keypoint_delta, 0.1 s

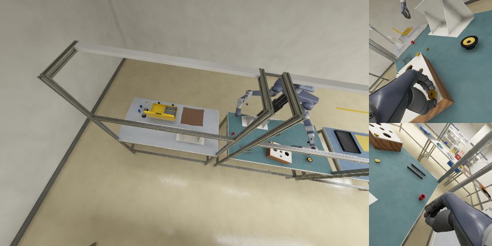R 861 1504 936, 0 100 0, -1 0 -100, 0, tips 15 43 124, 24 50 125, 6 51 125, -10 41 60, -21 41 55. L 1622 1631 486, 0 100 -1, 91 0 -41, 17, tips 14 -31 124, 23 -64 126, 6 -62 125, -10 -43 56, -22 -42 51. Base. Camera 2566, 5 88 46, 100 -6 0

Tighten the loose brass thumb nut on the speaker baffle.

R500499500500501501500501501t501503499i499498499m500498499 L500500501481500501521499506t503484495i498512496m500508496r500501500l501501500 B500500500
